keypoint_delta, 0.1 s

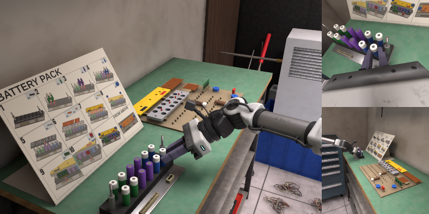R 14 501 694, -82 57 -4, -4 1 100, 17. Base. Camera 557, 0 45 89, 100 0 0

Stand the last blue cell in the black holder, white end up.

R500500500501501485500501515 B500500500
